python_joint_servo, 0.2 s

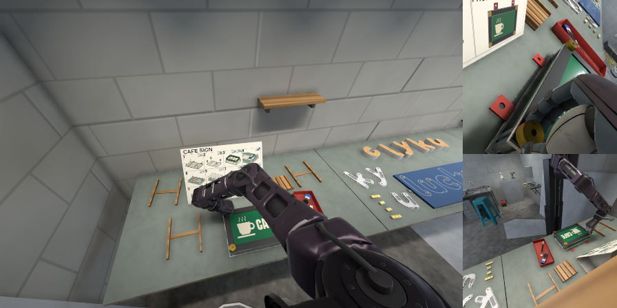R joints 66 16 -122 57 73 -81 161, 474 -196 893, -1 0 -100, -26 -97 0, 14, tips 12 25 104, 21 51 105, 6 51 104, -8 34 48, -18 34 44. Torso joints 878. Base. Head -28 42. Camera 126 -41 1606, 66 -35 -67, -47 -89 0
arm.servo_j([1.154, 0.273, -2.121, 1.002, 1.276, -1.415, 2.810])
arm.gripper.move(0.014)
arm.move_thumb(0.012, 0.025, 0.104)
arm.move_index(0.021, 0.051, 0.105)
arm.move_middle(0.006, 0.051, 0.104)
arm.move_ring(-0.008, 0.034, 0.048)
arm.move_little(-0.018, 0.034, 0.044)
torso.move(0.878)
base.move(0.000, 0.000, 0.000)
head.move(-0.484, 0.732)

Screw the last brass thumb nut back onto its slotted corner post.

arm.servo_j([1.149, 0.160, -2.216, 0.690, 1.640, -1.420, 2.874])
arm.gripper.move(0.000)
arm.move_thumb(0.013, 0.029, 0.103)
arm.move_index(0.020, 0.049, 0.104)
arm.move_middle(0.005, 0.050, 0.104)
arm.move_ring(-0.008, 0.035, 0.048)
arm.move_little(-0.018, 0.035, 0.043)
